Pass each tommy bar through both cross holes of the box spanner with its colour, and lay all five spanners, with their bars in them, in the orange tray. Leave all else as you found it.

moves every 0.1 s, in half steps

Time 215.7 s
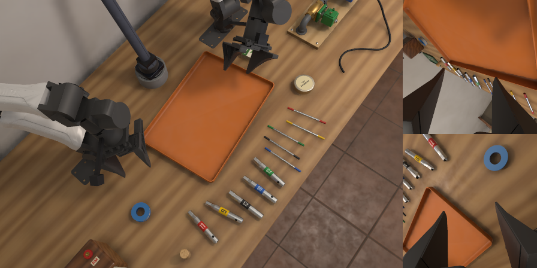C567 R440708310536591481409530471075 L503713386470560426581557514075

hold
R512494498503506495500 L506496492499498498500
R527484496508514488495 L518492480498496494497
R544480490515530480500 L527492473501492492500
R561478483522546474496 L536496465504488489493
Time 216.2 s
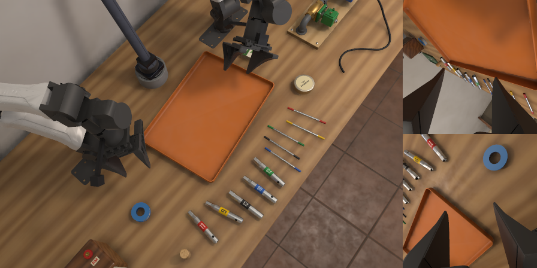C567 R441708309535592481408530475070 L503713386470560426581557514072

R573474476527560467500 L547496459506484485500
R580472471531570462496 L553498454509480482495
R582476471534574459500 L563502451512474480500
R584478473534578456497 L572506446516468479494
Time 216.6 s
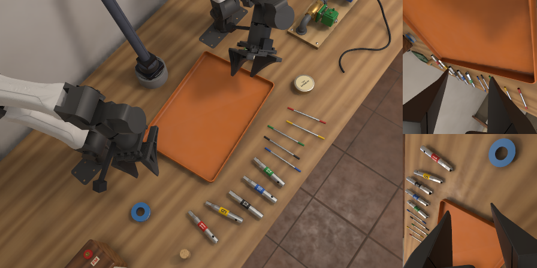C567 R448708306537591481408539504062 L507714382477565428582553522063

R585482474535578458500 L579508442517464476500
R588488474537580457496 L587510439517460473495
R589490473537580457500 L588510437516458472500
R591492472537580454496 L587510436516458472494
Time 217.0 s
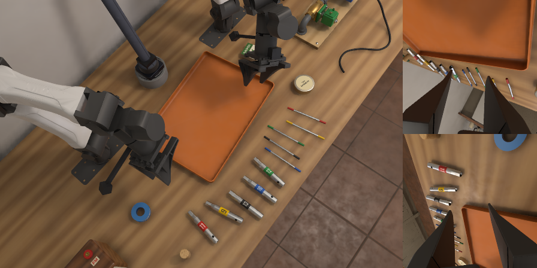C567 R457709302542589480421546540055 L516717375493574433582543538052

R592496473538578455500 L589508435514456470500
R594498472540578454496 L589508435513454469495
R596502472540578454500 L589506435510454468500
R598504471541578453496 L587506436509454467494
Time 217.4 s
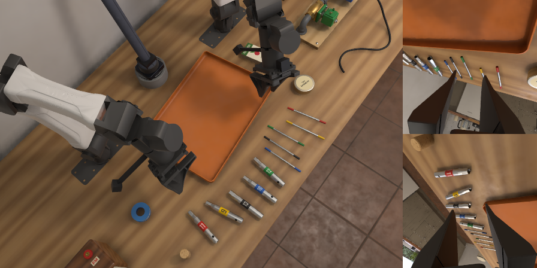C567 R465711299546586478443547567047 L524719369509579439579531552041

R601508471541576453500 L584506436506454466500
R602510470541576453497 L582504435503454466495
R607510469541574453500 L579502435502454465500
R608512468543574452496 L576502435499452464495
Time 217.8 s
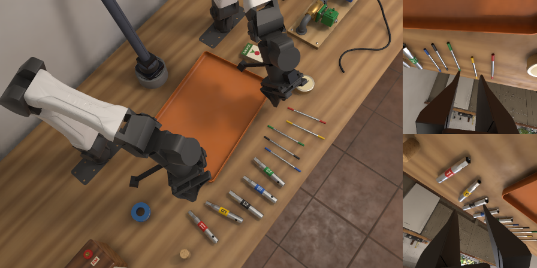C567 R477716294550583476481538590040 L534723361532579448571516569030

R610514467543574452500 L573498437498454466500
R609516465545574450496 L565498441496456467500
R607518463543572452500 L559496449495462468500
R606518465543568452500 L550494454493466472497
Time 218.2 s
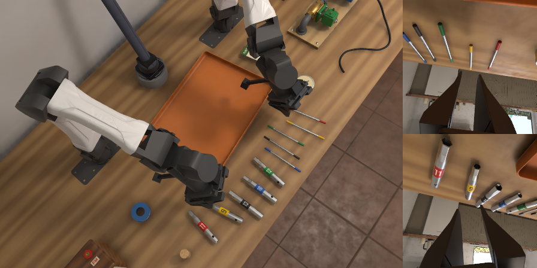C567 R487720291554580473512524596032 L541724355548575456561507579025

R597514467538560455500 L541492461494472477500
R582506471531548462500 L533492468493478482500
R565498478523534468500 L526490471
L518490478494488489500
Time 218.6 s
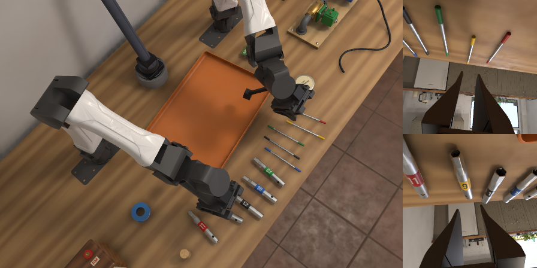C567 R496725287558576470541504591032 L545724351560570462552502585022

hold
L510494481
hold
R515504490502502496500 L507510486496496501500
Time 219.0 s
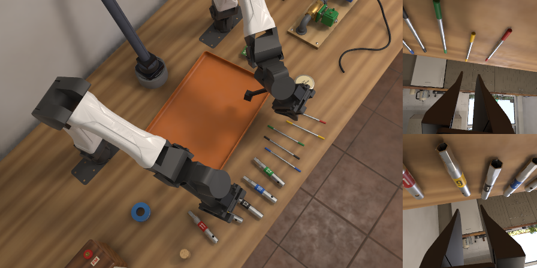C567 R498725286560574470545499589032 L546724351562569463550501586022

R501530489497498503500 L505534496494498508500
R497554487497494505500 L504558499492496512500
R501574486497492505500 L504578499490496516500
R500582487499492506500 L503592503491496518500
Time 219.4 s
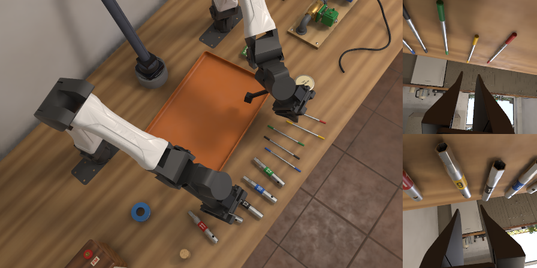C567 R499727285560574470545501589032 L547727351561569461549505587022

R501578492501492504500 L503584500491496518500
R505558493 L501564494490496513500
R506540495 L500542487
R506530495 L500530487
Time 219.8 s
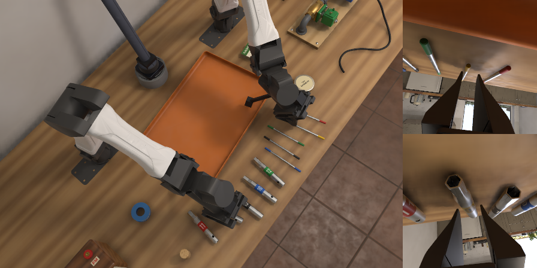C567 R499736285558576471543502590032 L548736352558572462547509588022

R503528497 L498530491
R499530498 L497532497
R497528500
hold
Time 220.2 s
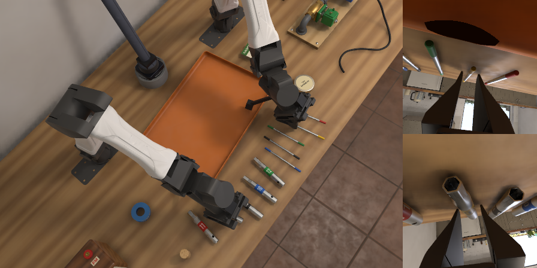C567 R500737284560575471543502590032 L548737350558571460547511588022

R496522501501498502468 L497526503499500506478
hold
hold
hold
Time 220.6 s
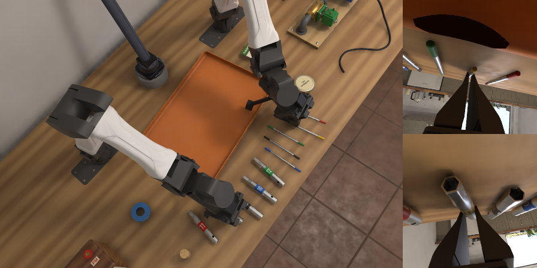C567 R500737284560574470543502590016 L548736350558570459547512587005

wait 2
R498482501499498498500 L496488498497498500500
R501442504499498496500 L495454494495496497500
R500408526502488496500 L489430496
R499384552507476496500 L481412505493498498500
R512392581520460499500 L452410524493502504500
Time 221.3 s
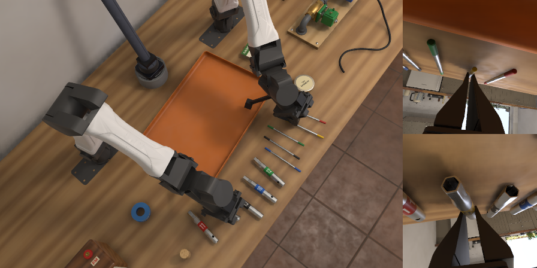C567 R498733286559576473541501591016 L546734351558571460547511588005

R524424607534446503500 L423418542490508510500
R524460633545434510500 L398436561487512516500
R516484648551428515500 L377466583488514523500
R514494652555424517500 L366488595489516527500
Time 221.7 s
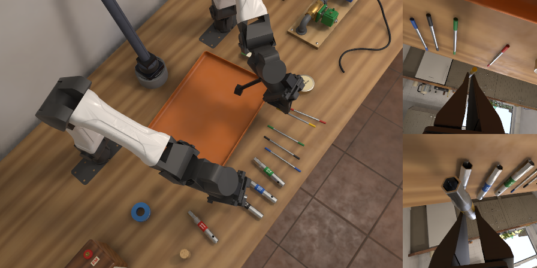C567 R504721298564576496519489598016 L536721356554568451551519584005

R515494653555422517500 L365492594486516527500
R515486653555422514500 L367484587483516527500
R517478652556424511500 L372478580479514525500
R514474652557424510500 L382476580479512522500
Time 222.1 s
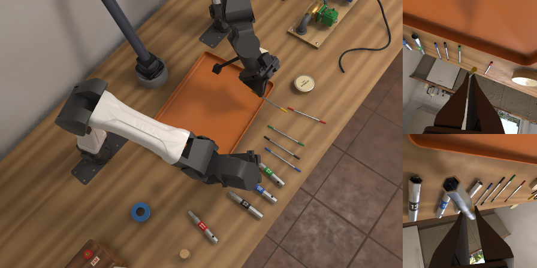C567 R507721314556578528492471595016 L520719367544569443555529578005

R510472650557426510500 L390480583481508521500
R501474649559426511500 L396488578482506520500
R493474648557428513500 L399494563485506520500
R479476644555430514500 L410504530487504519500
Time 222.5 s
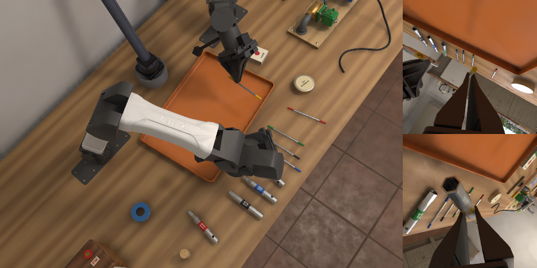C567 R512717332540569560464451580016 L503713376533564431558544568005

R469478635551438512500 L428512497490500516509
R461482610544450513500 L452516480492496512500
R461484584535464510500 L470512476492494509500
R470486548 L485500479492496506500
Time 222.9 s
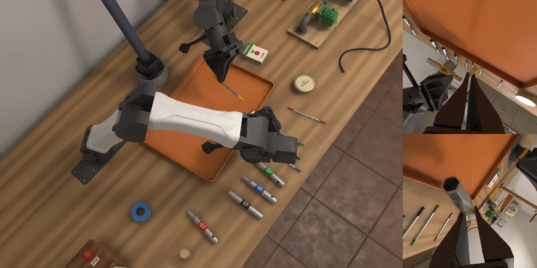C567 R510716351515556582447435554016 L490714377524563427558551563005

R484488521514490504500 L494486487491498505500
R492490506508496501500 L498484491
hold
hold
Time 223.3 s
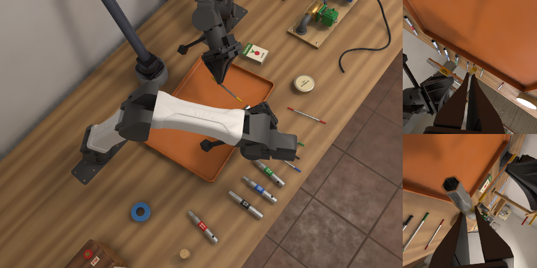C567 R508715353511553584445433550016 L490714376524563426557553563005

R501490514 L497480487489498506500
R499486524508498501500 L496474480485496507500
R499484530510498502500 L494470474482494510500
R498484533 L493466472480494511500
R497484531510498502500 L494468474
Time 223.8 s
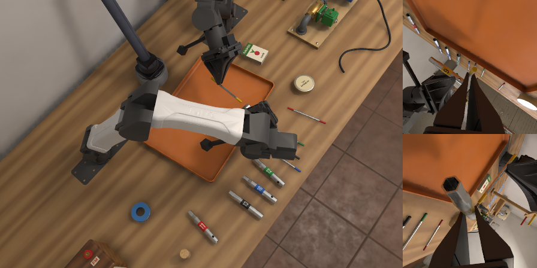C567 R508714354510552585445432549016 L490713375524561425555555562005

L496474480
R500490513506500501500 L497482487491498505500
R501494502503500497500 L498490494496500501500
R502496499
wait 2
R501496507500498497500 L496492495
R500496513 L495492497496502501500
R500496513500496497500
hold
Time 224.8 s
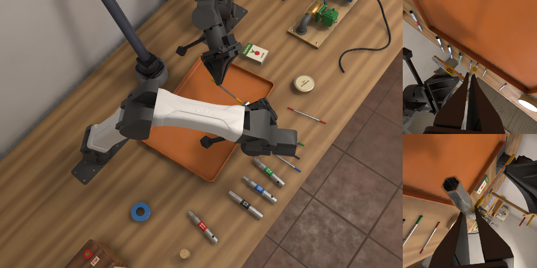C567 R507714356509552585445432548016 L489712374523560424554557562005

R502496506500498497500 L496492495
R503496500500500497500 L499492496497500500500
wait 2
L496492495
R504496502 L495494497497502500500
L493494498
hold
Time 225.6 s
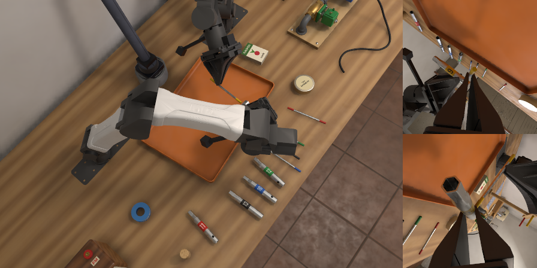C567 R507714356509552585445432548016 L489712374523560424554557562005

L497494497
L502494496
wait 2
R500496503502500499500 L502490493495496504500
R498494507503498500500 L502488490492492506500
R494494515 L502486490
R492494522503494500500 L502486490492492506500
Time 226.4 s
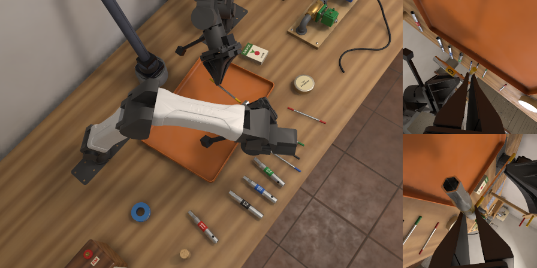C567 R507714356509552585445432547016 L489712374523560424553558562005

R492494525 L508488491
R492494525 L514488491494494499500
R492494522 L515488493494494499500
R494494518503496500500 L514488491494494499500
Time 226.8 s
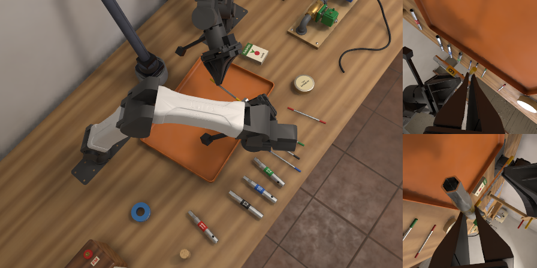C567 R507714358507552585444432546016 L490712374524560424552558563005

hold
hold
R496494508 L506488492
R498494504503500500500 L502488493494498499500
hold
R500494503
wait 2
R493494516504498502500 L512486490493494501500
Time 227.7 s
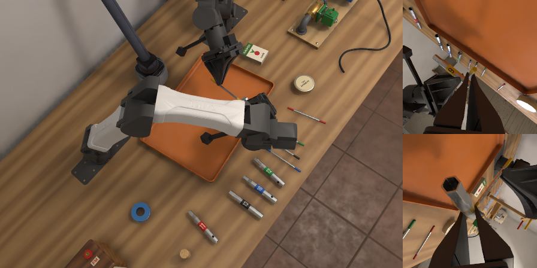C567 R507714359507552585443431546016 L490712374525560424552558563005

R489492527505494503500 L520484486492492499500
R485492536505492503500 L525482487492490499500
R483492542505490503500 L528482487492488499500
R482492544505490503500 L527484488492488499500
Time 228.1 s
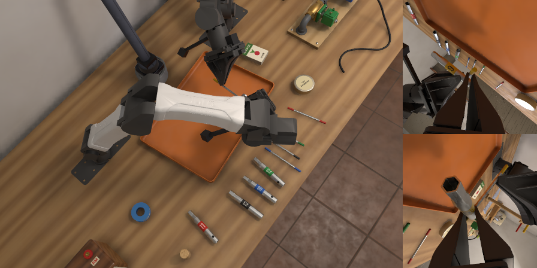C567 R506714362504552586442431544016 L493712374527560425549559564005

R482492541505490503500 L527484488492488499500
R482492538505492503500 L528482490492488499500
R484492537504492505500 L530482489492488499500
R481492537504492505500 L531482490492488499500
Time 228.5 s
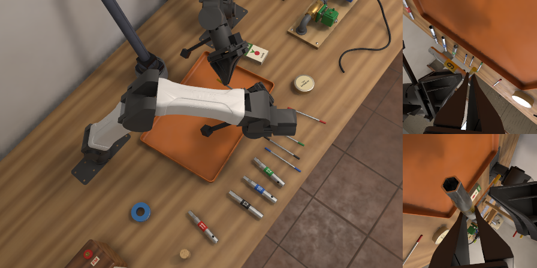C567 R504714366500552586440431542016 L496712374530560426547559566005

R482492535504492505500 L530482489492488499500
R484492528 L524482491
hold
R490494510 L510482490
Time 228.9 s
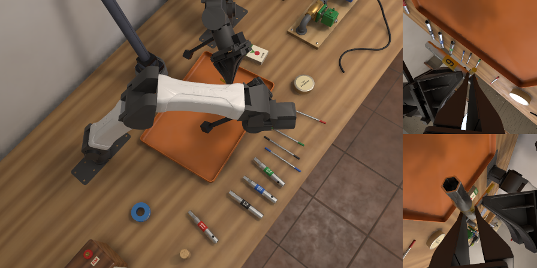C567 R503714369498552586439431540016 L498712374532560427545559567005

R494494505504500505500 L504482489
hold
hold
L505482491493496498517
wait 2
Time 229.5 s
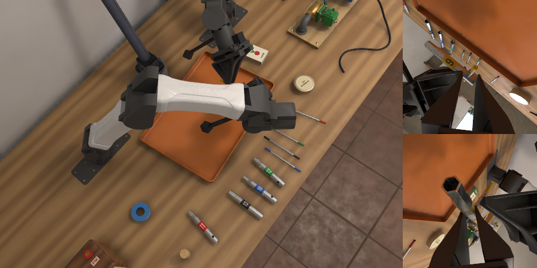C567 R503714369498552586439431540016 L498712374532560427545558567022

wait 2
L502476499
R494494502503502503500 L498468510493496501500
R499496493499510498500 L495460522
R506500482496522495500 L495454532496498501500
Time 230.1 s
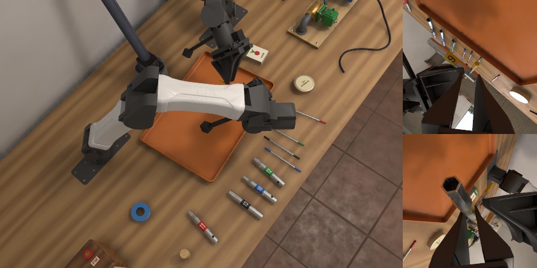C567 R503715369499552586441431541016 L497710375532558425545560566022

R507502476493540495500 L509458536503500497500
R514494473492558491500 L531468531511500491500
R524486470494574487500 L559484506517498486500
R534484469494582484500 L584500480520496481500
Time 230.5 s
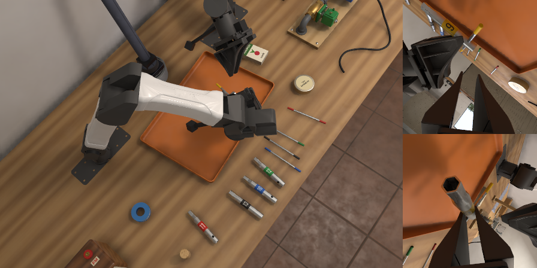C567 R498719366514555582454430555016 L502705378536559428545557569022

R544488472497586484500 L599512463525496477500
R550494472499588486500 L607518456527498473500
R547494479499590486500 L614510456524496470500
R543490483500590484500 L624496455519492466500
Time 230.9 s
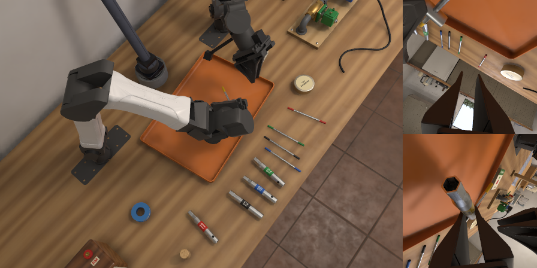C567 R498723363542558570477432570016 L518712375547566442545539580022

R540484483500590484500 L619490456516492466500
R540478480502590483500 L610490461513494469500
R539478478502590483500 L594490466511494473500
R534484472503592485500 L578488472509496477500
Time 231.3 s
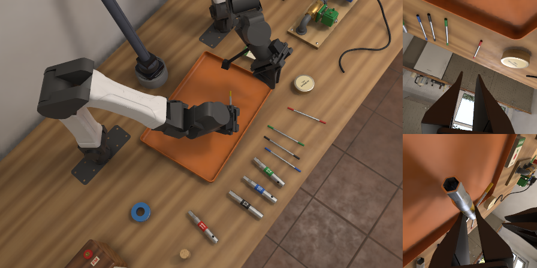C567 R498726362564559549504434575016 L532713371556566450545527585022

R529514469501588489500 L562486475508496481500
R523542468501580494500 L549482478
R520552471499564496500 L536482481
R521544475
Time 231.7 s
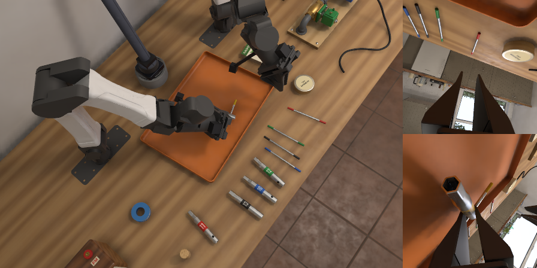C567 R497732360574561528526435572016 L536714370559565452546522586022

R524532482501530492500 L521484488498498491500
R524520488
R515518493
R505522496
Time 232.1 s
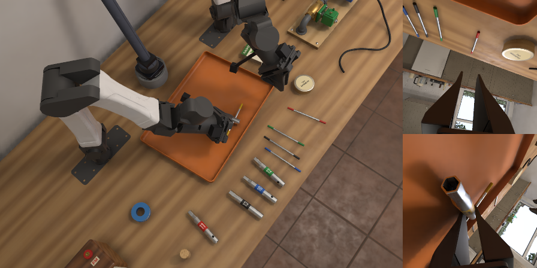C567 R500734358579558520531434568016 L537713370559565453546521586022

hold
hold
hold
hold
R492526496 L517486483
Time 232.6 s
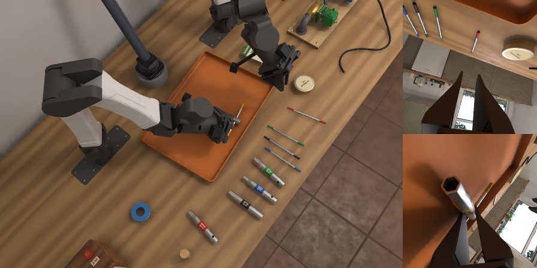C567 R501734358580556520530433568016 L537713370559565453546521586022

R492530496 L518488478496500495500
L518492475496502498500
R489530496499504506510 L518494472496504498500
R487530497498504507509 L520498471497504500500
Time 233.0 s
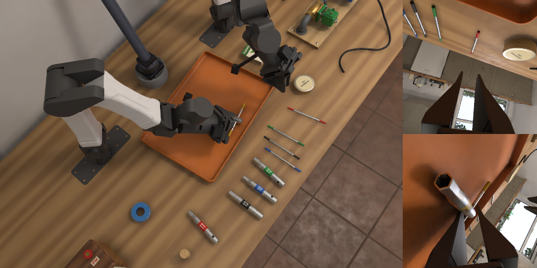C567 R502734358582554521529431567022 L538714369559565453546520586022

R481532492 L523504468498504501500
R469516487496500511500 L529510466500504500500
R458492478496496511500 L535514464501502502500
R442470457 L539518463503502500500
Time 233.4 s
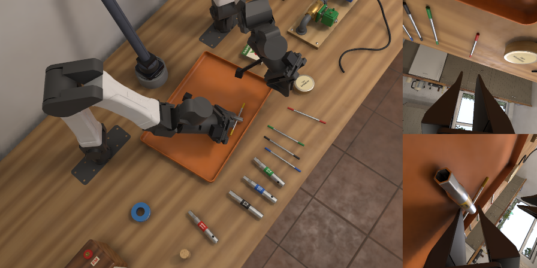C567 R501733357581555520529432567025 L541718367559568456546518587022

R432448437496496511500 L541520461504502502500
R441430403495502507500 L542520460504502502500
R449430376491506508504 L541520461503502500500
R443452355489508515500 L538518464503502500500
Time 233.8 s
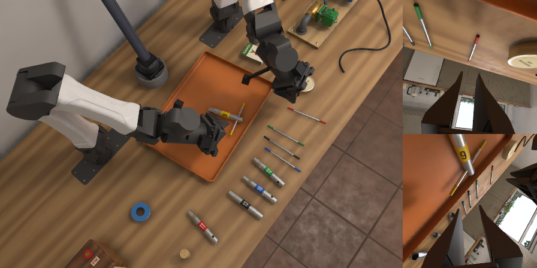C567 R496721341583554513532433567029 L546722364558571460544514588022

R439470348488508520500 L533516468503502500500
R438490346491506523500 L530512470
R435510349493504526500 L527506473500502500500
R435522352495504525500 L522502477
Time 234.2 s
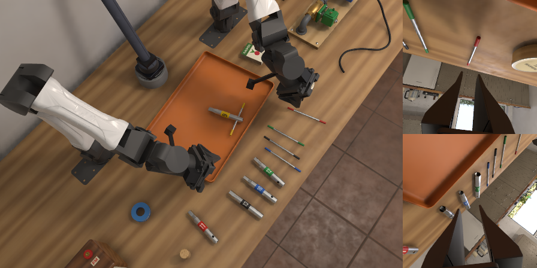C567 R489719314579561500546440566029 L549725362558572462544512589022

R436528353494504521503 L518500478
R440536355494504518500 L513498479
R446536356492504512500 L512498480
R461526356487502503500
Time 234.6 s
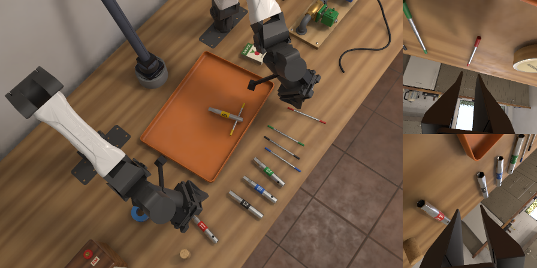C567 R480724290573568491557447563032 L550726362558572462544511589022

R478512363482500497500
R491504388482498494500
R501496416484496493500
R508492447
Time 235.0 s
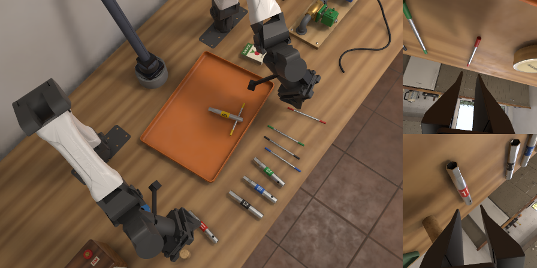C567 R476727276572568485560451563032 L550726362558572462544511589022

hold
hold
hold
R509510498499500498500
R503532510501504504500
